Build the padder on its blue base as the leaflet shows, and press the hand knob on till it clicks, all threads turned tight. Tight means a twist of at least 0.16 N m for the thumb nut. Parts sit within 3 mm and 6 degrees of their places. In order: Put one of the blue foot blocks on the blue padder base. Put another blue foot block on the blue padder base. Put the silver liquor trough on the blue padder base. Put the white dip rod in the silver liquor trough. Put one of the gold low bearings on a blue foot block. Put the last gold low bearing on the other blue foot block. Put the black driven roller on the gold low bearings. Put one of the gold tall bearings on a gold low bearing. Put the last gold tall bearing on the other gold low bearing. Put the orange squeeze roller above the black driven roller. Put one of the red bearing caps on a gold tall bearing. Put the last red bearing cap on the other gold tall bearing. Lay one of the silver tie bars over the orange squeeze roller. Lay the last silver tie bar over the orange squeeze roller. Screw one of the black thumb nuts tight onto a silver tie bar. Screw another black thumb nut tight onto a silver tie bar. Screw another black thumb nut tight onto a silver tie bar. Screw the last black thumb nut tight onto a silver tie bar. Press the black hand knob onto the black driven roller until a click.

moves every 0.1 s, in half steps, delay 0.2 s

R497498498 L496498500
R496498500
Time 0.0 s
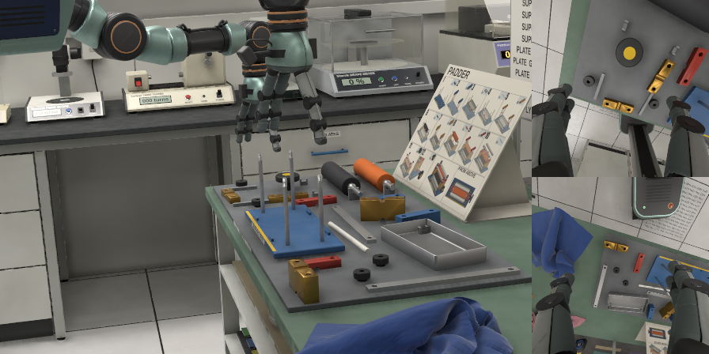C514 R507561584500600500449500586126t500425646i512574647m488574647e485443535 L491596745500600500551500414126t500575645i512426647m488426647e422530704

R495498504503502499500
R491498511508506502500
R488498518513510505500
R484496525517514507500
R481494533521518507500
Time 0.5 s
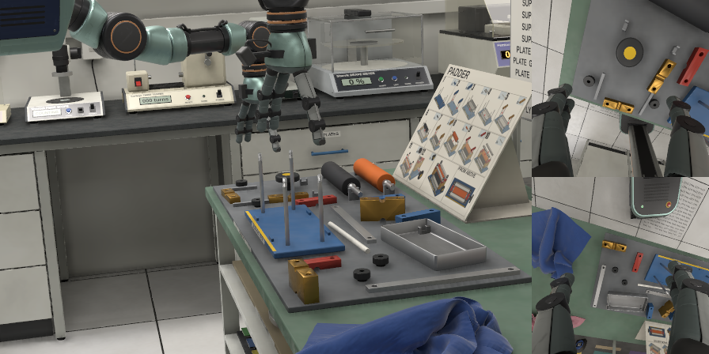C514 R507561585499600503451497587126t500425646i512574647m488574647e485443535 L491596745500600500551500414126t500575645i512426647m488426647e422530704

R481492542527522508500
R481488551533526511500
R482482556536530513500
R485474563540536515500
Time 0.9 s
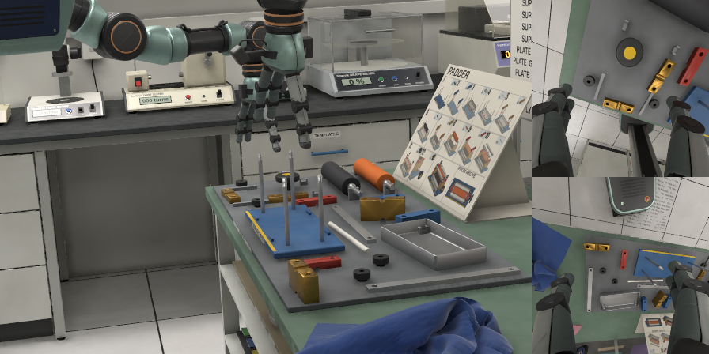C514 R503560593495598518463481591126t500425646i512574647m488574647e484446530 L491596745500600500551500414126t500575645i512426647m488426647e422530704

R490466568543540517500
R497458567545542518500
R505450569548548520500
R514440565552552522500
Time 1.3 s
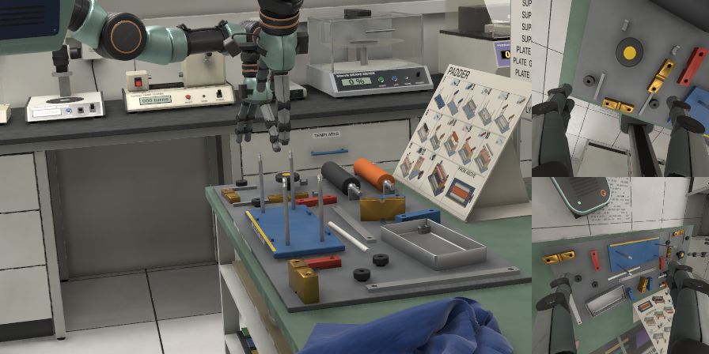C514 R501555607493588546489453588126t500425646i512574647m488574647e483451523 L491596745500600500551500414126t500575645i512426647m488426647e422530704

R525434558554556526500
R535430547555558528500
R545428534556560531500
R555428521556564536500
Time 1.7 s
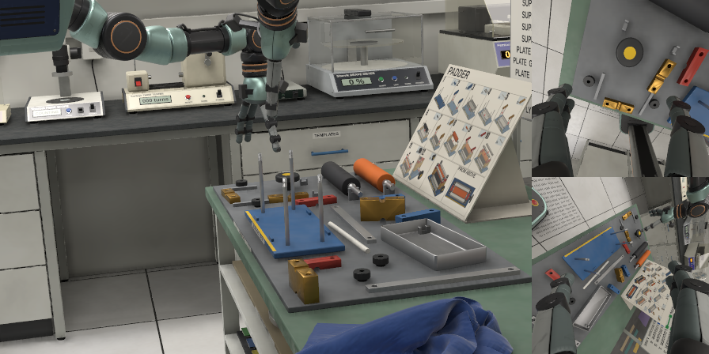C514 R505543622503565576529427561126t500425646i512574647m488574647e481461515 L491596745500600500551500414126t500575645i512426647m488426647e422530704

R559434505554566539500
R562444491554568544500e473584467
R562458475553568548500e471596470
R554478464549564552500e473594478
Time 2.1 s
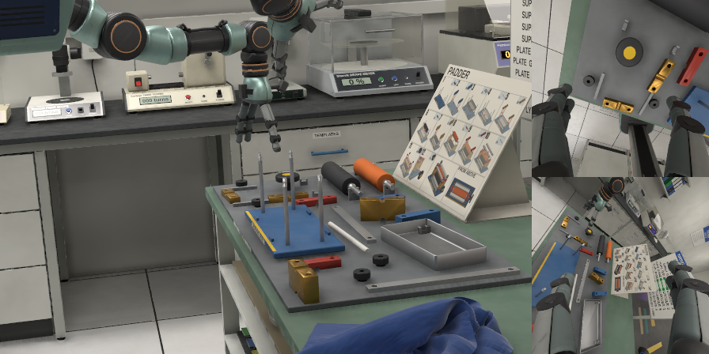C514 R517528628529536589566425509126t500425646i512574647m488574647e477474507 L491596745500600500551500414126t500575645i512426647m488426647e422530704

R548494456546564558500e473588487
R534512455539558561500e481580494
R521528459535554565500
R507540463531550568500
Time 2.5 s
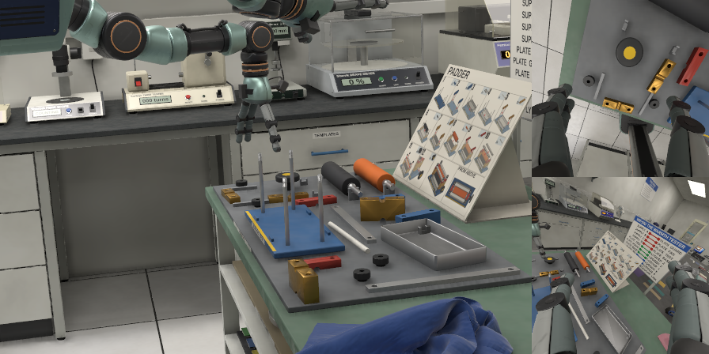C514 R531523621559524577579463451126t500425646i512574647m488574647e471493502 L491596745500600500551500414126t500575645i512426647m488426647e422530704

R491548467526544567500
R478554469519540568500
R475556470508534559500
R484554471491522541500
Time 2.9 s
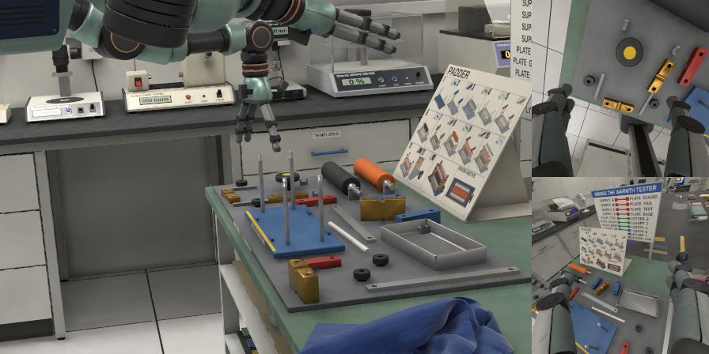C514 R534533612569543558557518420126t500425646i512574647m488574647e467510503 L491596745500600500551500414126t500575645i512426647m488426647e423530704

R499548469473508519500
R507542472466496508500
R507538479464488503500
R504536484463484500500
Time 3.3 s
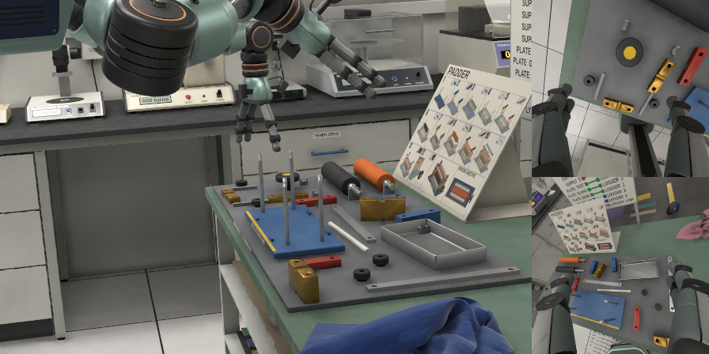C514 R532544607563563546540525412126t500425646i512574647m488574647e465523508 L491596745500600500551500414126t500575645i512426647m488426647e423530704

R501534489465482501500
R498532495467480502500
R495532497469476503500
R493528501473476503500
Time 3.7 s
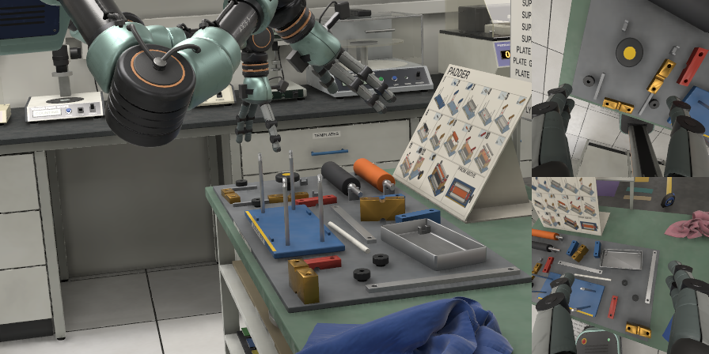C514 R533552603557574535549503413126t500425646i512574647m488574647e462538519 L491596745500600500551500414126t500575645i512426647m488426647e423530704

R491528504475474504500
R487526507474474506500
R485524510476472507500
R483522514480472507500
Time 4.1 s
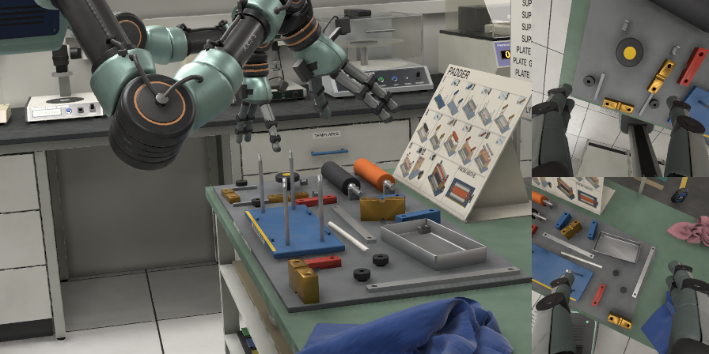C514 R532559603549582528564488424126t500425646i512574647m488574647e460548530 L491596745500600500551500414126t500575645i512426647m488426647e422530704

R482520515483474506500
R481518514484474507500
R481514514486476508500
R481512514489476508500
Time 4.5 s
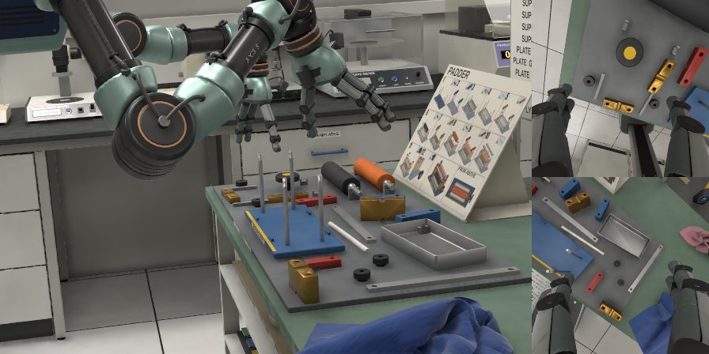C514 R529565606540589524578481441126t500425646i512574647m488574647e459554542 L491596745500600500551500414126t500575645i512426647m488426647e422530704

R482510515490478506500
R482508515492480507500
R483506514494482506500
R485506510495484504500
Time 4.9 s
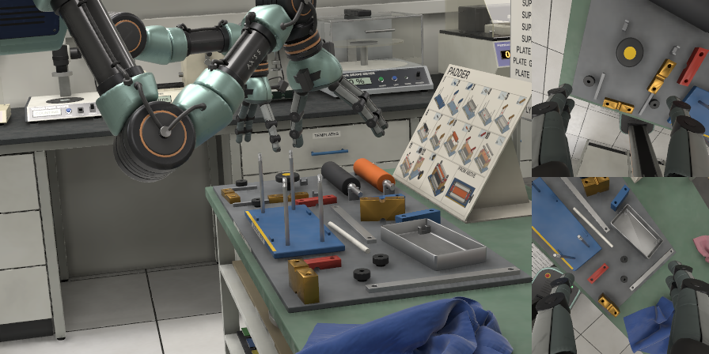C514 R525568609531592522589480458126t500425646i512574647m488574647e458557551 L491596745500600500551500414126t500575645i512426647m488426647e422530704

R488502509495488504500
R489500508496490503500
R493500505497494501500
R495500502499496502500
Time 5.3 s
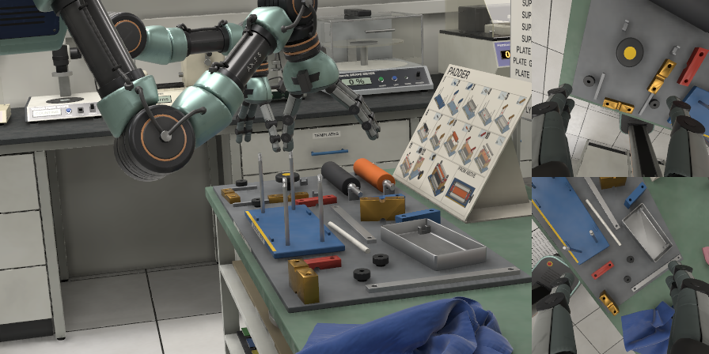C514 R522570612524595521594483470126t500425646i512574647m488574647e457559557 L491596745500600500551500414126t500575645i512426647m488426647e422530704

hold
hold
hold
hold
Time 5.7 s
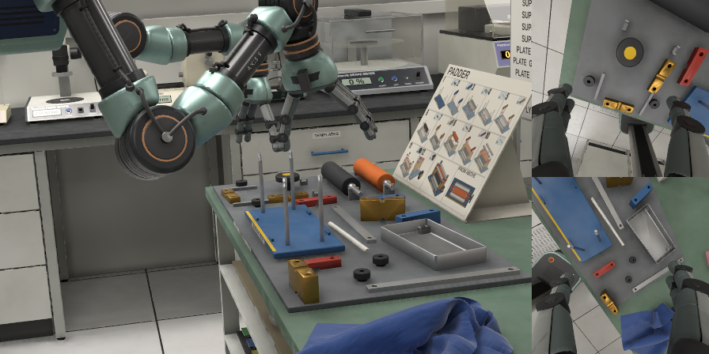C514 R522570613523595521595483473126t500425646i512574647m488574647e457559558 L491596745500600500551500414126t500575645i512426647m488426647e422530704

hold
R494498499
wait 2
R498496499
hold
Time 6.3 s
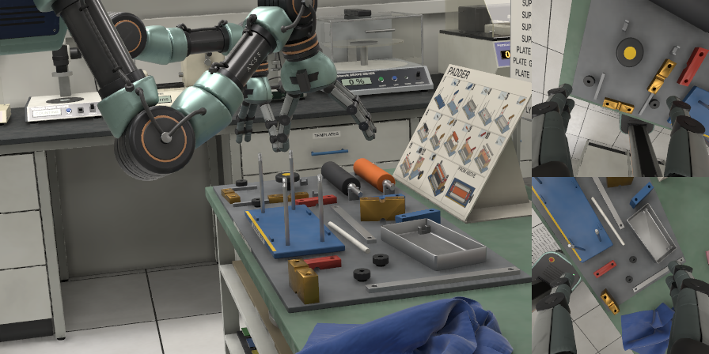C514 R521570612523595521595483473126t500425646i512574647m488574647e457559558 L491596745500600500551500414126t500575645i512426647m488426647e422530704

L494498499t500496500i500504500m500504500
L477500508500496500500t500488500i500512500m500512500
L454504518500492500500t500488500i500512500m500512500
L432510528500488500500t500490500i500511500m500511500
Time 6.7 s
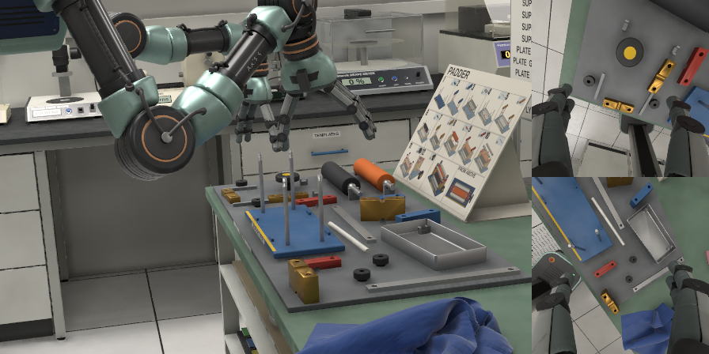C514 R521570612523595521595483473126t500425646i512574647m488574647e457559558 L491596745500600500551500414126t500574646i512427647m488427647e422530704

L418512537500484500500t500493500i500511500m500511500
L411514540500482500500t500494500i500511500m500511500
L411514540500482500500t500494500i500511500m500511500
L412514538500484500500t500494500i500511500m500511500
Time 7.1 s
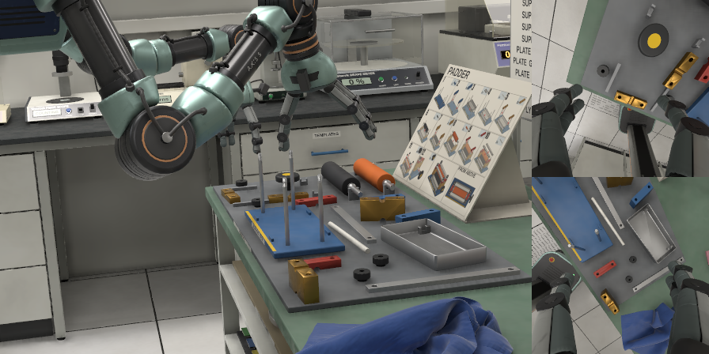C514 R521570612523595521595483473126t500425646i512574647m488574647e457559557 L478598750500600500558500419102t500561646i512442647m488442647e412540706

L412512538500484500500t500493500i500511500m500511500
L413512536500484500500t500492500i500511500m500511500
L419512535498484499500t500491500i500512500m500512500
L432510528500486500500t500491500i500512500m500512500
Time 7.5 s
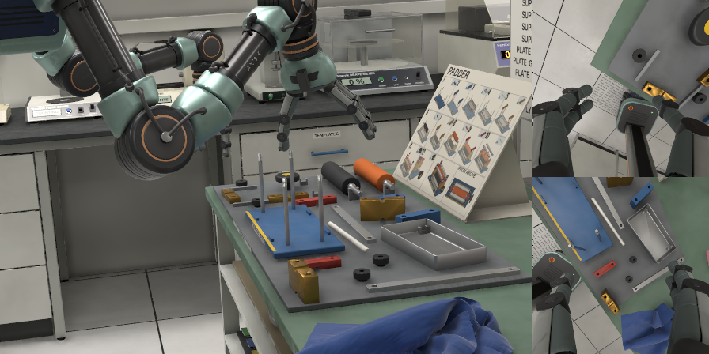C514 R521570612523595521595483473126t500425646i512574647m488574647e457559558 L460601759500600500568500427081t500554646i512455647m488455647e396548710

L452506521500490500500t500491500i500511500m500511500
L474502510t500492500i500505500m500505500
Lt500489500i500504500m500504500
L499498497t500489500
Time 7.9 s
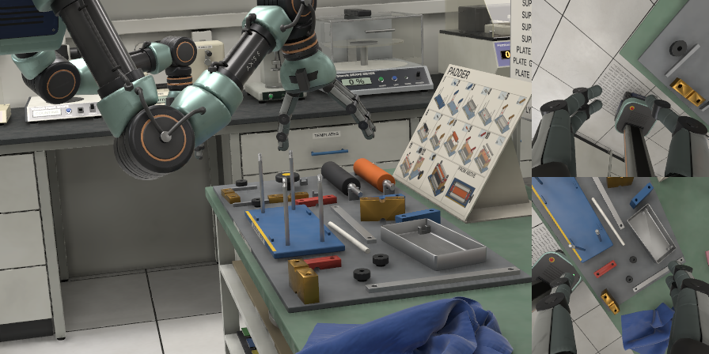C514 R521570613523595521595483473126t500425646i512574647m488574647e457559558 L446604765501600500575500434058t500543646i512468647m488468647e384550715

Lt500494498i500507498m500507498
Lt500497500i500501500m500501500
Lt500498500
L497496498
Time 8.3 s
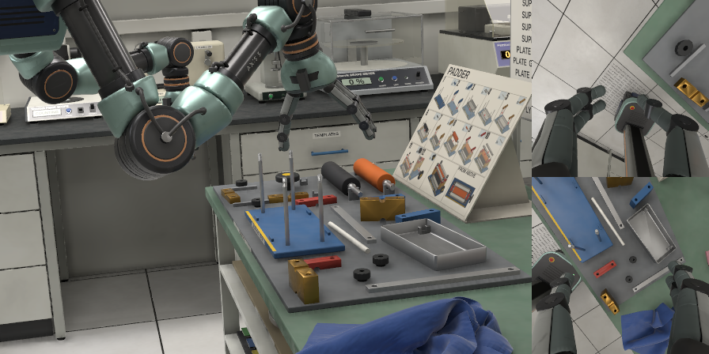C514 R521570612523595521595483473126t500425646i512574647m488574647e457559558 L445604765500600500575500434042t500532646i512473647m488473647e383550715

Lt500498500
Li500499500m500499500
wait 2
B501500497
B503499488
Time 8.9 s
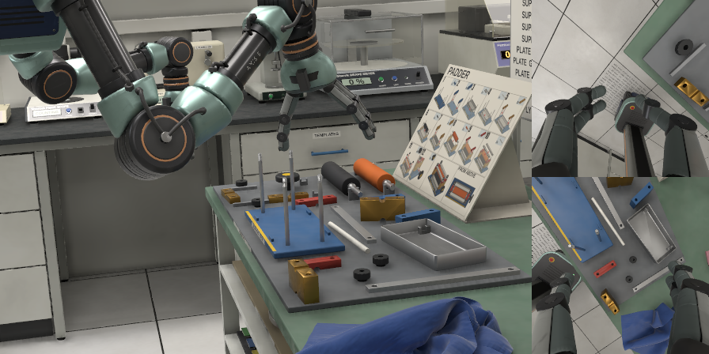C514 R521570612523595521595483473126t500425646i512574647m488574647e457559558 L445604765500600500575500434040t500529646i512472647m488472647e382550715

L499498497 B507499476
B511498463
B515497452
B518496441
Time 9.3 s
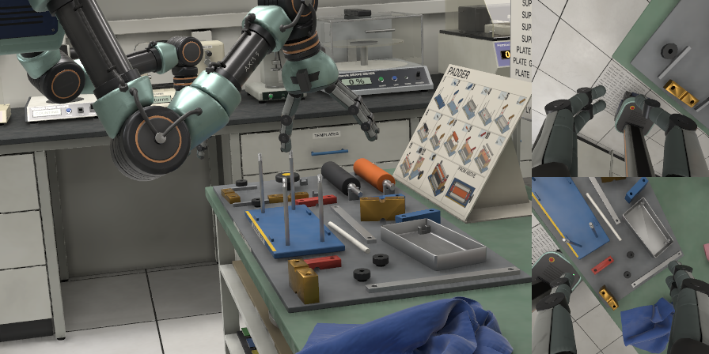C514 R522569606524595520593483468126t500425646i512574647m488574647e456559556 L453604763501600500572500430040t500529646i512472647m488472647e387550716

B520495433
B521495427
B522494423
B522495423
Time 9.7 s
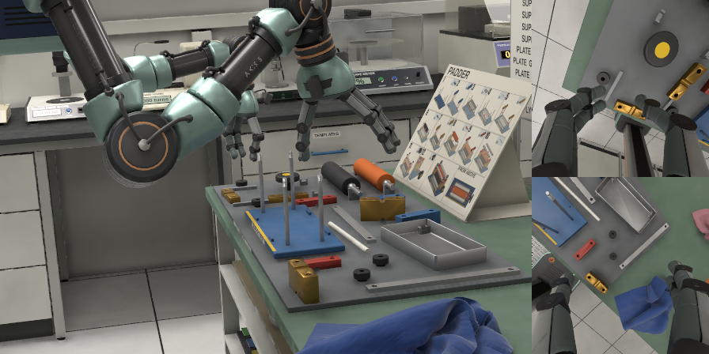C514 R528570583527595515586483452126t500425646i512574647m488574647e454559546 L488604749500600500558500419040t500529646i512472647m488472647e412550715

B522494423
B521495426
B520495432
B518496440
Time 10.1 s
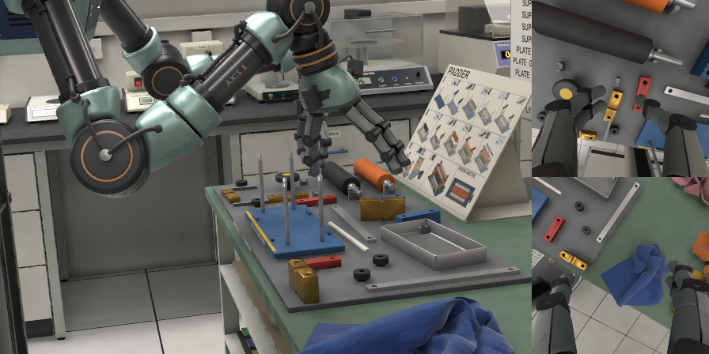C514 R527570553530595509573483434126t500425646i512574647m488574647e446559533 L526604724500600500538500408040t500529646i512472647m488472647e444550708

B515497450
B511498460
B507498472
B504499486
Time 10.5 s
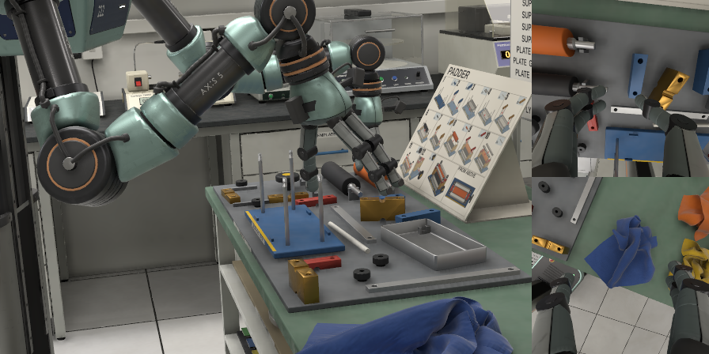C514 R523570531531595504561483422126t500425646i512574647m488574647e439559524 L550604699500600500522500402040t500529646i512472647m488472647e468550696

hold
hold
hold
hold
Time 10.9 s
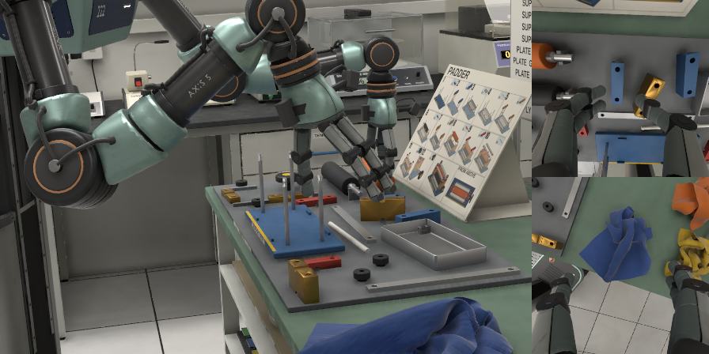C514 R520570526531595503558483420126t500425646i512574647m488574647e436559522 L554604693500600500518500402040t500529646i512472647m488472647e475550692

hold
hold
hold
hold
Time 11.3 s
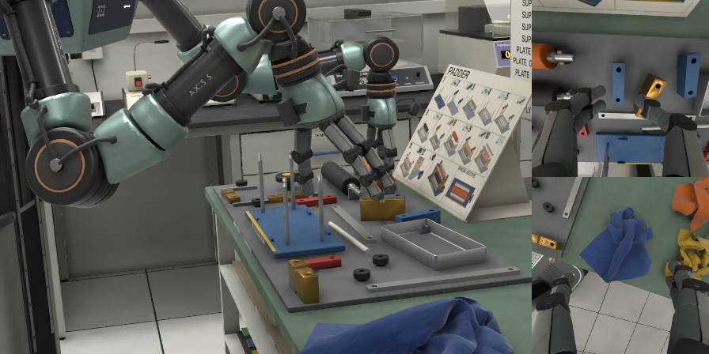C514 R521570526531595503558483420126t500425646i512574647m488574647e436559522 L554604694500600500518500402040t500529646i512472647m488472647e475550693

L499518502500498500500
L500540504
L501556503500498500500
L501558503
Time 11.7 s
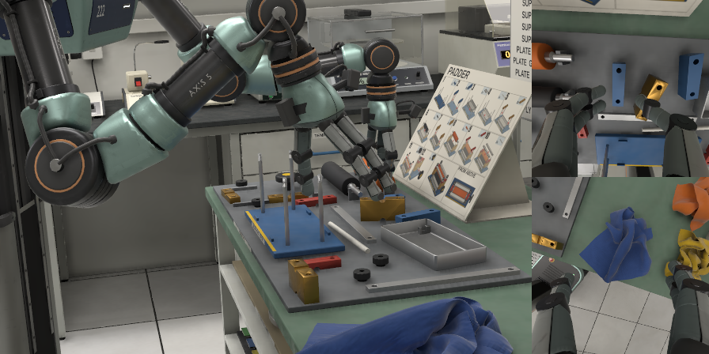C514 R521570526531595503558483420126t500425646i512574647m488574647e436559522 L555608694500600500519500402040t500529646i512472647m488472647e475550692

L497548501
L497532501
L497518501
L498510499
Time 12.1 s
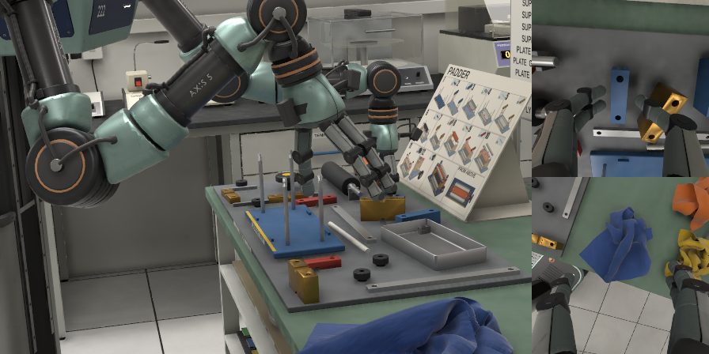C514 R521570526531595503558483420126t500425646i512574647m488574647e436559522 L555618694500600500520500402040t500529646i512472647m488472647e476550690

hold
hold
hold
L495498502t500495500i500506500m500506500
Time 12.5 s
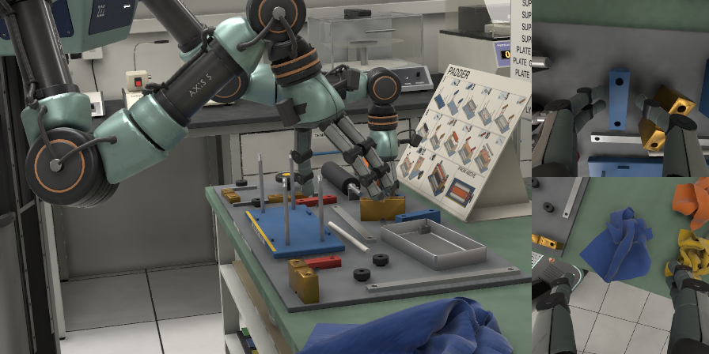C514 R521570526531595503558483420126t500425646i512574647m488574647e436559522 L555620694500600500520500402040t500529646i512472647m488472647e476550689

L492498502
Lt500495500
Lt500495500i500506500m500506500
Lt500495500i500506500m500506500
Lt500495500i500506500m500506500
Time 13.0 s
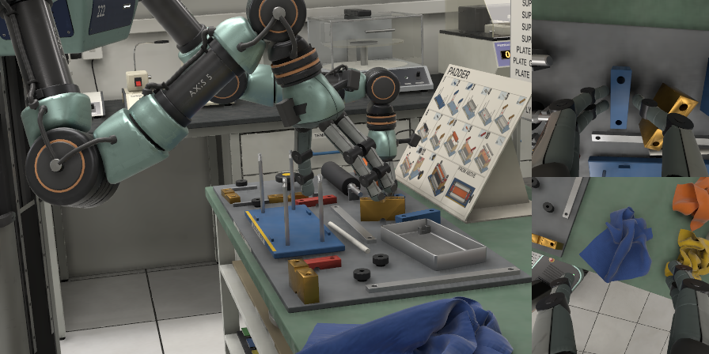C514 R521570526531595503558483420126t500425646i512574647m488574647e436559522 L554620695500600500520500402031t500525646i512477647m488477647e475551689

Lt500495500i500503500m500506500
Lt500497500i500500499m500500499
Lt500490496i500509497m500509497
Lt500480491i500517493m500516493
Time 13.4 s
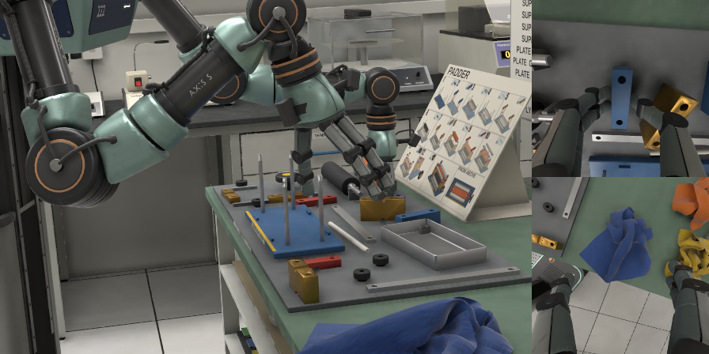C514 R521570526531595503558483420126t500425646i512574647m488574647e436559522 L554620695500600500520500402021t500520646i512481647m488481647e475551689

Lt500473486i500523490m500523490
Li500522491
Li500522491
hold
hold
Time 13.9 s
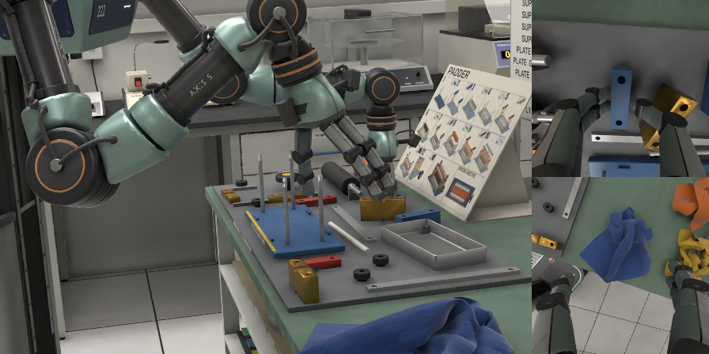C514 R521570526531595503558483420126t500425646i512574647m488574647e436559522 L554620695500600500520500402018t500518645i512483646m488483646e475551689

R498494499 L497492501
R498482499e503484502 L497478501e503482499
R498464499e502466501 L497462501e504464497
R496450500e503454502 L498448499e504452497
R496444500e507454499 L497442498e503454499
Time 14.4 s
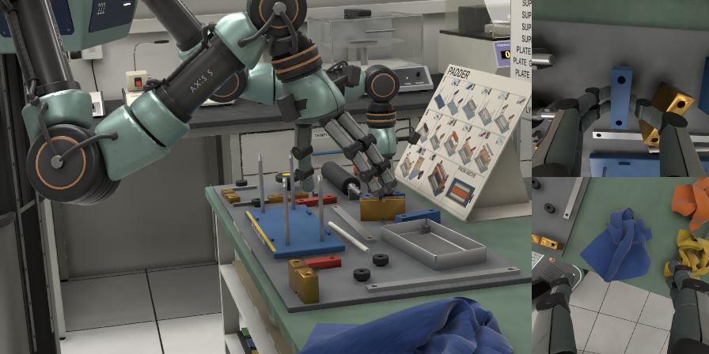C514 R521567526531595503558483420126t500425646i512574647m488574647e437558522 L554618695500600500520500402018t500517645i512483646m488483646e475550690

R498448499e507454499 L498444499e503454499
R498454499e503456502 L498452499e505456498
R498458499e501458503 L498456499e504454497
R498464499e498460503 L498462499e505456496
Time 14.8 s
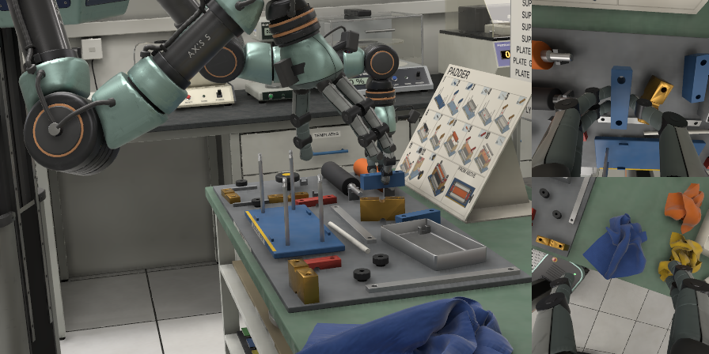C514 R521555526531595503558483420126t500425646i512574647m488574647e437546522 L554605695500600500520500402018t500517645i512483646m488483646e475538690

R497474501e495466504 L497472501e506460494
hold
R496498500
hold
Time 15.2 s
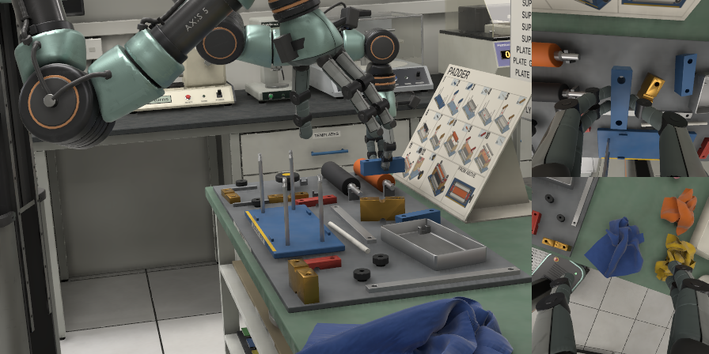C514 R521550526531595503558483420126t500425646i512574647m488574647e436539523 L554600695500600500520500402018t500517645i512483646m488483646e475531689

hold
hold
L475478495
L450458491
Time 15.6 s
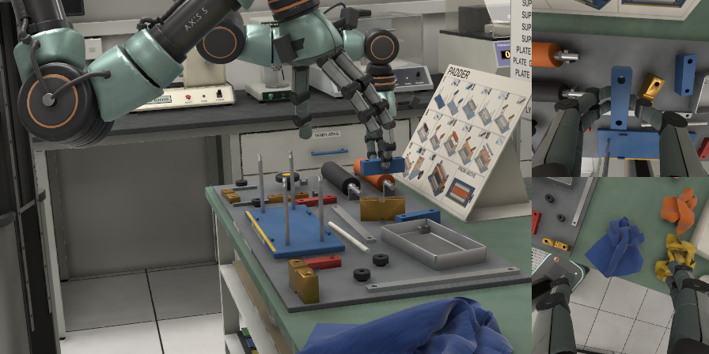C514 R521550526531595503558483420126t500425646i512574647m488574647e436539522 L554600695500600500520500402018t500517645i512483646m488483646e475531690

L428440485
L417432484
L410432482
L405440481
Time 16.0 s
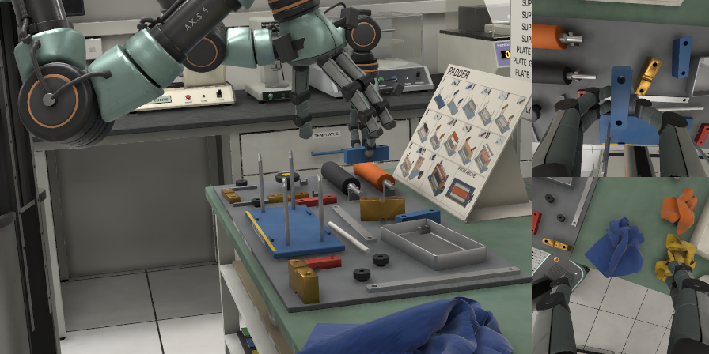C514 R521550526531595503558483420126t500425646i512574647m488574647e436539522 L544592692501600500520500402018t500517645i512483646m488483646e465535694

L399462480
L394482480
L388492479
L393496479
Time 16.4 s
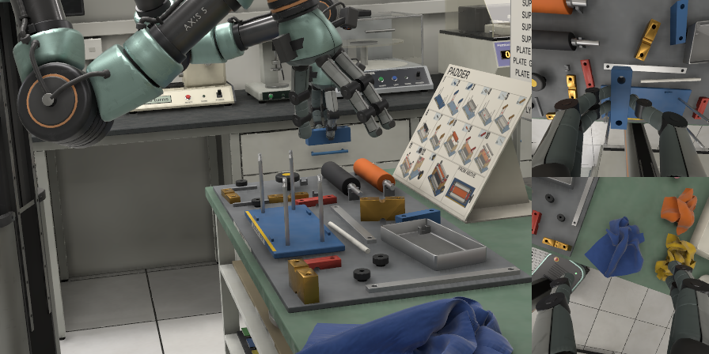C514 R521550526531595503558483420126t500425646i512574647m488574647e436539522 L524582688501600500520500402018t500517645i512483646m488483646e449536703

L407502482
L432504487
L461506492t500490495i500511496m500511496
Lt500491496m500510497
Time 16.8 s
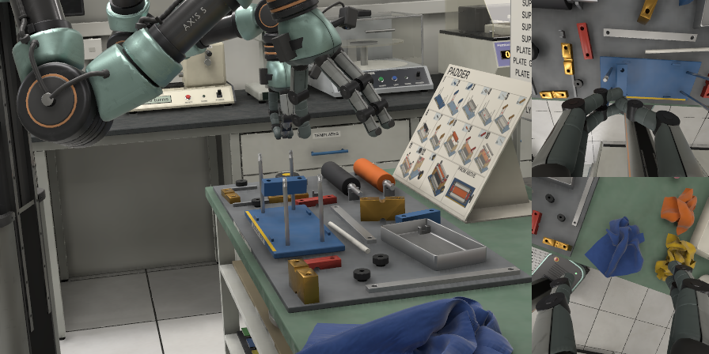C514 R520550526531595503558483420126t500425646i512574647m488574647e436539522 L503582684501600500520500402000t500501637i512496641m488496641e430533711

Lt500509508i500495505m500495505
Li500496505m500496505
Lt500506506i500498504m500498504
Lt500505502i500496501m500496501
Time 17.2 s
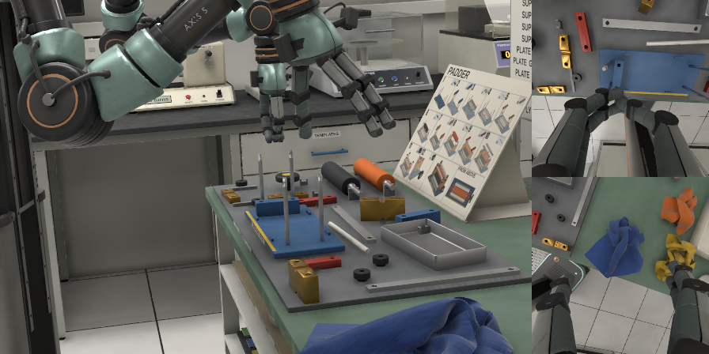C514 R521550526531595503558483420126t500425646i512574647m488574647e437539523 L500582683500600500520500402000t500506643i512494645m488494645e426532712

Lt500512501i500487500m500487500
Lt500520500i500479500m500479500
hold
hold
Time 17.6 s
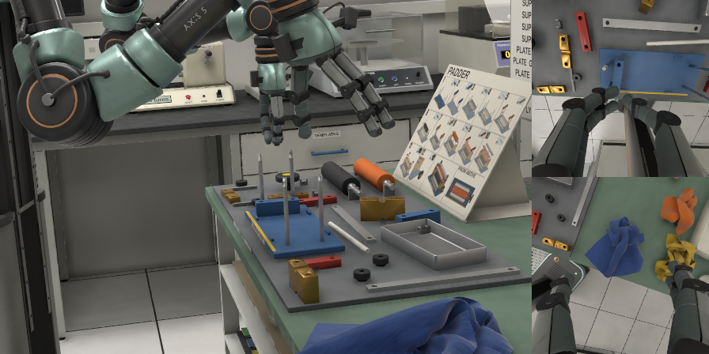C514 R521550526531595503558483420126t500425646i512574647m488574647e436539523 L500582683500600500520500402010t500515646i512487647m488487646e426532713

hold
hold
hold
hold
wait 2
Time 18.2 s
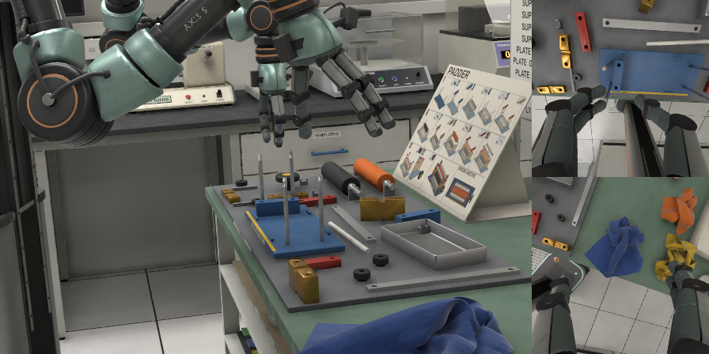C514 R521550526531595503558483420126t500425646i512574647m488574647e437539523 L500582683500600500520500402040t500529645i512472647m488472647e426532712

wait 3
L496522507500510500500
L495546513500518500500
L496558511500514500500
L497562505
L497562501
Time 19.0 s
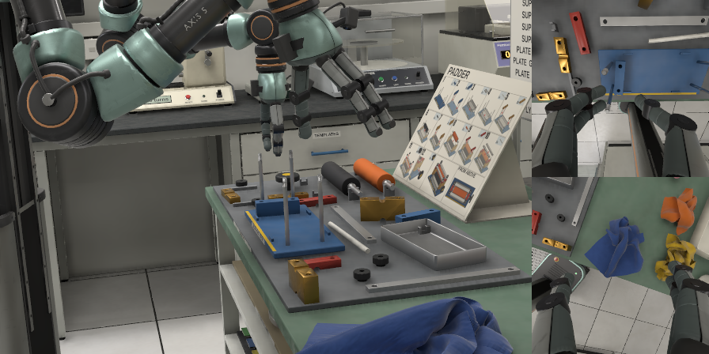C514 R521550526531595503558483420126t500425646i512574647m488574647e437539523 L500589685500600500512500401040t500529645i512472647m488472647e425533712

L497564501
L498564499
L498560499
L498548499
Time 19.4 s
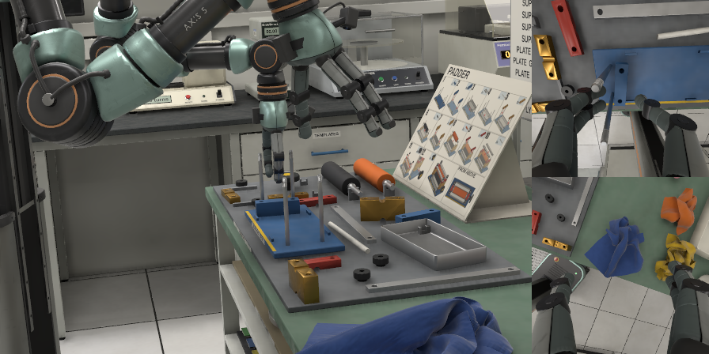C514 R521550526531595503558483420126t500425646i512574647m488574647e437539523 L500603685500600500511500401040t500529645i512472647m488472647e423537704

L497532501
L497522501
L498516499
L500512500
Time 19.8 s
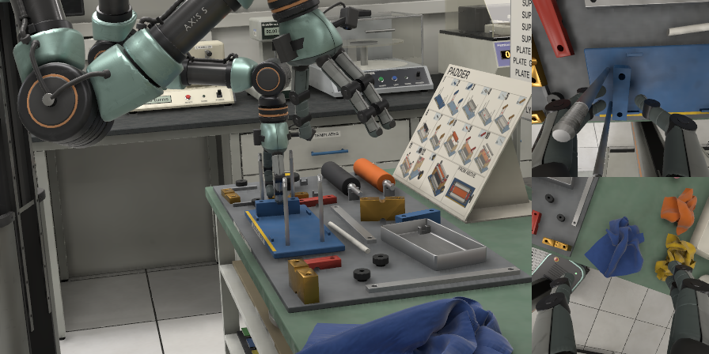C514 R521550526531595503558483420126t500425646i512574647m488574647e437539523 L500612685500600500511500401040t500529645i512472647m488472647e423539699

L499510502
L497506501
hold
hold
